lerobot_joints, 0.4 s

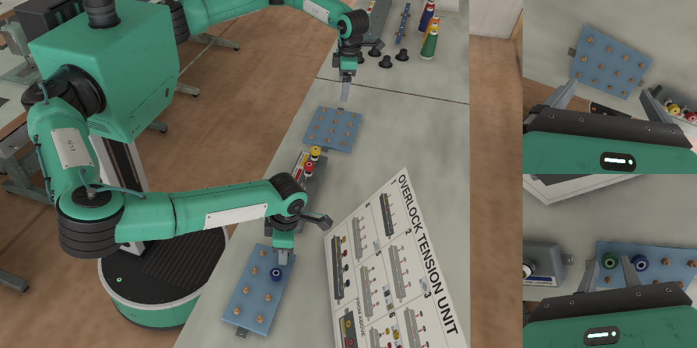R joints 96 40 -111 92 -86 73 -146, 632 -236 46, 0 -1 -100, 28 -96 1, 39. L joints 98 54 -96 92 -85 90 -126, 627 346 169, 0 0 -100, 27 -96 0, 110. Torso joints 630. Base. Camera 799 -753 848, -28 66 -70, 93 37 -2
{"right_j1.pos": 95.9, "right_j2.pos": 40.3, "right_j3.pos": -110.9, "right_j4.pos": 92.1, "right_j5.pos": -86.4, "right_j6.pos": 72.9, "right_j7.pos": -145.8, "right_grip.pos": 36, "left_j1.pos": 98.4, "left_j2.pos": 53.7, "left_j3.pos": -96.0, "left_j4.pos": 92.4, "left_j5.pos": -84.9, "left_j6.pos": 90.4, "left_j7.pos": -125.6, "left_grip.pos": 100, "t1.pos": 629.9, "forward.pos": 0.0, "left.pos": 0.0, "turn_left.pos": 0.0}

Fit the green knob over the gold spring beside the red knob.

{"right_j1.pos": 94.1, "right_j2.pos": 40.0, "right_j3.pos": -111.3, "right_j4.pos": 91.4, "right_j5.pos": -87.6, "right_j6.pos": 71.4, "right_j7.pos": -145.8, "right_grip.pos": 36, "left_j1.pos": 98.4, "left_j2.pos": 53.7, "left_j3.pos": -96.0, "left_j4.pos": 92.4, "left_j5.pos": -84.9, "left_j6.pos": 90.4, "left_j7.pos": -125.5, "left_grip.pos": 100, "t1.pos": 630.0, "forward.pos": 0.0, "left.pos": 0.0, "turn_left.pos": 0.0}
